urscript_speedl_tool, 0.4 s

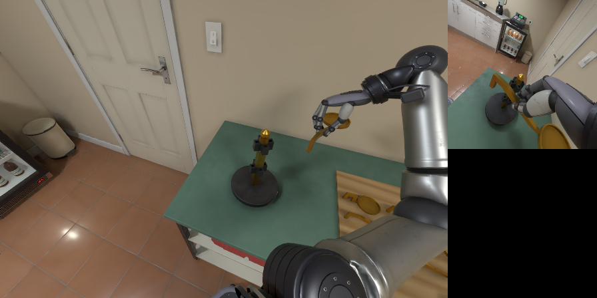R 251 292 345, -23 93 -30, -83 -2 56, 2, tips 13 32 105, 18 47 106, 4 45 105, -10 42 103. Base. Head -37 46. Camera 637, 0 72 69, 100 0 0

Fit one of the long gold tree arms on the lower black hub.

speedl(in_tool([0.000, 0.001, 0.000, 0.00, 0.00, 0.00]), a=5)
rq_move(255)
set_thumb([-0.001, -0.002, 0.002])
set_index([0.000, 0.000, 0.000])
set_middle([-0.001, 0.003, 0.003])
set_ring([0.001, -0.001, -0.003])
set_base([-0.012, -0.039, 0.585])
set_head([0.00, 0.00])
